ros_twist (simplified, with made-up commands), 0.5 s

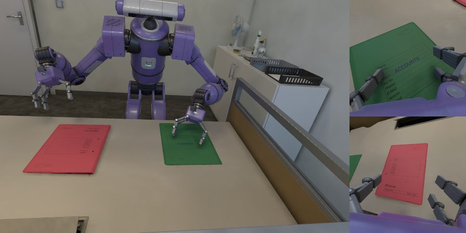R 440 -414 148, 62 30 -73, -3 -92 -40, 128. L 521 192 18, 62 -35 -71, -36 -92 14, 128. Camera 1353 -28 609, -86 15 -48, 12 99 10

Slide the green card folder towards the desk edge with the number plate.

right_twist: {linear: {x: 0.000, y: 0.000, z: 0.000}, angular: {x: 0.00, y: 0.00, z: 0.00}}
right_gripper: {position: 0.128}
left_twist: {linear: {x: 0.106, y: -0.056, z: -0.001}, angular: {x: -0.02, y: -0.05, z: 0.00}}
left_gripper: {position: 0.128}
